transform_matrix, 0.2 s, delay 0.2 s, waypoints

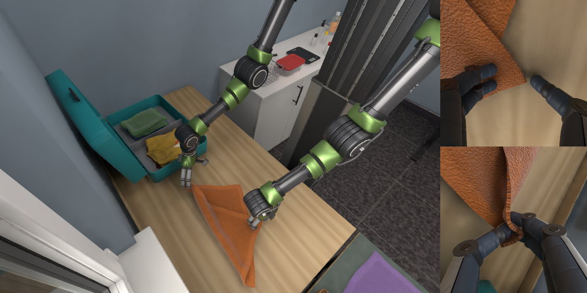R 592 -155 77, 45 46 -77, 55 54 64, 0, tips 0 -5 144, 12 1 147, -12 2 146. L 427 139 20, 6 0 -100, -99 12 -6, 42, tips 0 30 145, 12 -29 146, -12 -29 147. Base. Camera 805 310 942, -41 -49 -77, -79 61 3
right matrix: -0.706 0.548 0.448 0.592 0.708 0.539 0.456 -0.155 0.009 0.639 -0.769 0.077; gripper: 0.000; thumb: 0.000 -0.005 0.144; index: 0.012 0.001 0.147; middle: -0.012 0.002 0.146
left matrix: -0.119 -0.991 0.058 0.427 -0.993 0.118 -0.004 0.139 -0.003 -0.058 -0.998 0.020; gripper: 0.042; thumb: 0.000 0.030 0.145; index: 0.012 -0.029 0.146; middle: -0.012 -0.029 0.147
base: 0.000 0.000 0.000

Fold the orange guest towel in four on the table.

right matrix: -0.707 0.548 0.447 0.593 0.707 0.541 0.456 -0.155 0.008 0.638 -0.770 0.077; thumb: 0.000 0.026 0.123; index: 0.012 -0.025 0.129; middle: -0.012 -0.024 0.130
left matrix: -0.119 -0.991 0.057 0.429 -0.993 0.119 -0.004 0.138 -0.003 -0.057 -0.998 0.018; gripper: 0.032; thumb: 0.000 0.025 0.145; index: 0.012 -0.025 0.146; middle: -0.012 -0.024 0.147
base: 0.000 -0.001 0.000
